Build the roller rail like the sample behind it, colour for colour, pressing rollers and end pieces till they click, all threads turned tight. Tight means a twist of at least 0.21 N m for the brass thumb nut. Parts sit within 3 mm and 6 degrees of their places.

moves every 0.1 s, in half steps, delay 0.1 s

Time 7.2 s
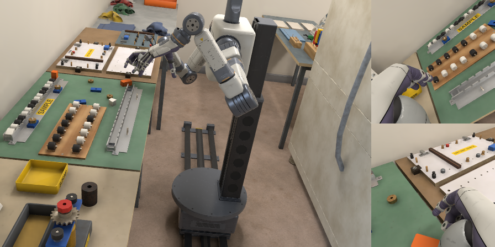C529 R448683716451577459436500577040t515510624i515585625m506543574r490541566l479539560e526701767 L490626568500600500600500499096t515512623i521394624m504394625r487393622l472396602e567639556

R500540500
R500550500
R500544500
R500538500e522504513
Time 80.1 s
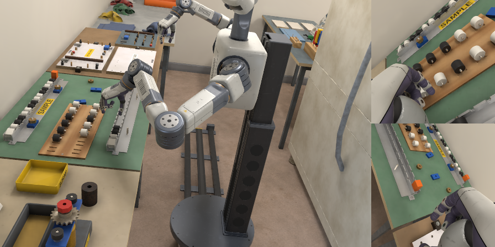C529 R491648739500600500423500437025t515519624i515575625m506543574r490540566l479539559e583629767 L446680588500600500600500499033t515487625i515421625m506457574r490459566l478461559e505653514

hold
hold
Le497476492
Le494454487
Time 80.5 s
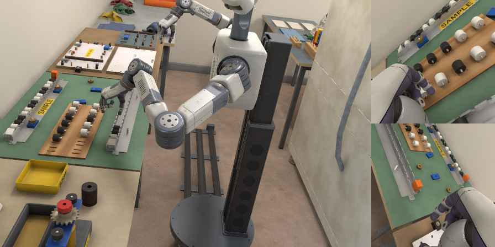C529 R491648739500600500423500437025t515519624i515575625m506543574r490540566l479539559e583629767 L446680588500600500600500499032t515486625i515421625m506457574r490459566l478461559e504651513

Le494438483
Le494438487
Le495442491
Le495442493
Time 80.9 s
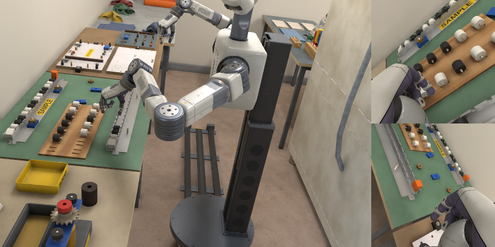C529 R491648739500600500423500437025t515519624i515575625m506543574r490540566l479539559e583629767 L446680588499600500600501499032t515486625i515421625m506457574r490459566l478461559e503639510

Le495440495
Le496442499
L501498504502500500500e494442501
L504498528518500496500e494464503
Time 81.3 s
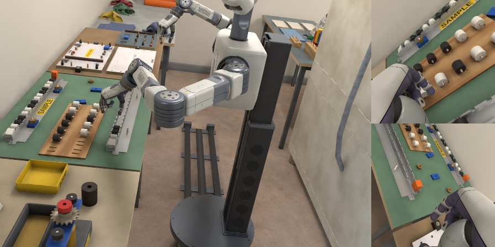C529 R491648739500600500423500437025t515519624i515575625m506543574r490540566l479539559e583628767 L446680588500600500600500499032t515486625i515421625m506457574r490459566l478461559e502627510

L510498559539502489500
L515490581555502485500
L517484586560500482500
L522472590566496477500
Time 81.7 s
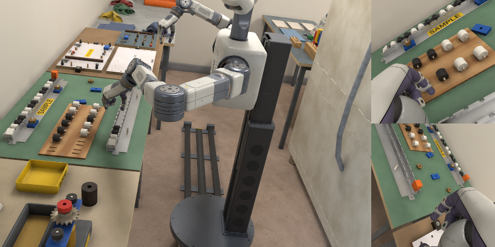C529 R491648739500600500423500437025t515519624i515575625m506543574r490540566l479539559e583629767 L448679601508596527600493498032t515486625i515421625m506457574r490459566l478461559e502629510

L524462590571492473500
L521446586574488466500
L520434580577486460500
L515420571579484454500
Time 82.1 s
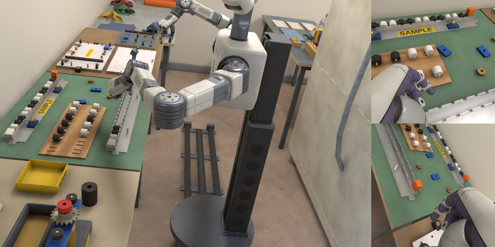C529 R491648739500600500423500437025t515519624i515575625m506543574r490540566l479539559e583629767 L454669621522568570596473496032t515486625i515421625m506457574r490459566l478461559e502635510

L510410561582482449500e504530501
L498402545582480445500
L488398532581480439500
L476398515580478435500
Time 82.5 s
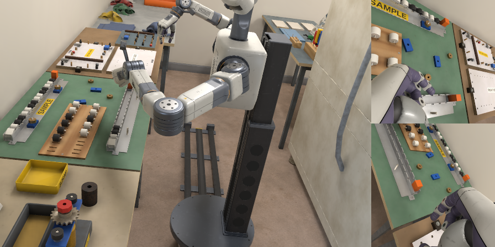C529 R491648739500600500423500437025t515519624i515575625m506543574r490540566l479539559e583629767 L455647633526509596581444484032t515486625i515421625m506457574r490459566l478461559e503641511

L464400501578478431500
L452406484578478429500
L442414471577478427500
L432430456577478425500
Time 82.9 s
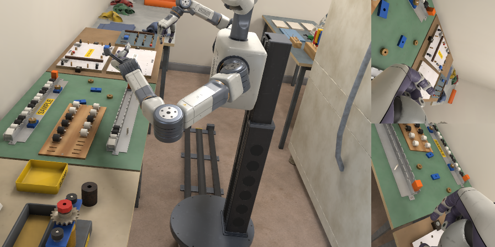C529 R491648739500600500423500437025t515519624i515575625m506543574r490540566l479539559e583629767 L446625632500450587553426458032t515486625i515421625m506457574r490459566l478461559e503647513

L425442447579478423500
L419460438577478423500
L416474428579478423500
L415494422579478423500
